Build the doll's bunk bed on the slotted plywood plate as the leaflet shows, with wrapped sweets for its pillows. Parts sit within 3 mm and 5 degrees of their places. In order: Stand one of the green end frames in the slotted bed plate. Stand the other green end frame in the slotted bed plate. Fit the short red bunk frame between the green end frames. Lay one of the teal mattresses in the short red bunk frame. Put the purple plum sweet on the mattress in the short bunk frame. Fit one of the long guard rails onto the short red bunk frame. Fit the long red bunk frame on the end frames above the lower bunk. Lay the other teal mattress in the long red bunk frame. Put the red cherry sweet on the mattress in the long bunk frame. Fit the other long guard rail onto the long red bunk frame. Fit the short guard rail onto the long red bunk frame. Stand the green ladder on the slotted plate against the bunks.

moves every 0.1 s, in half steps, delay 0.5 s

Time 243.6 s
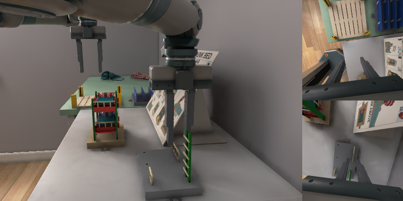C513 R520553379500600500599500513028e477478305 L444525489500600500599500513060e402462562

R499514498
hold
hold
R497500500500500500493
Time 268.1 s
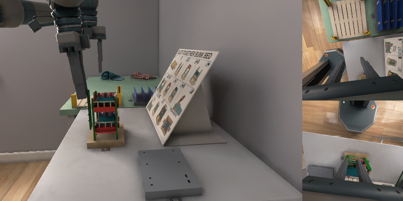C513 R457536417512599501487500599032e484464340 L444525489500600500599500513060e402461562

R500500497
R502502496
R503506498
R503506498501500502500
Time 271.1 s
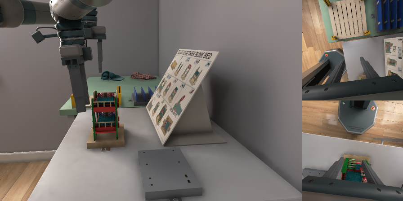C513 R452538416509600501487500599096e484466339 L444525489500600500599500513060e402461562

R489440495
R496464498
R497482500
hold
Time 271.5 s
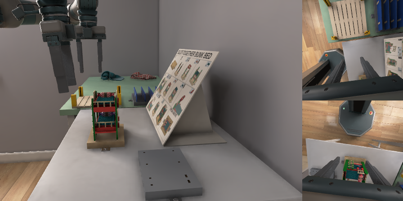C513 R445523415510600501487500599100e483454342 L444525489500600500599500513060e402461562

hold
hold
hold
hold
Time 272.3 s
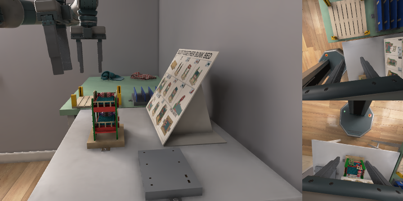C513 R444516415509600501487500599100e482448342 L444525489500600500599500513060e402461562

hold
hold
hold
hold
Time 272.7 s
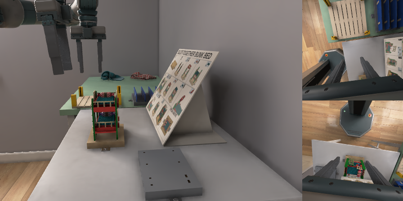C513 R444516415509600501487500599100e482448342 L444525489500600500599500513060e402461562

done
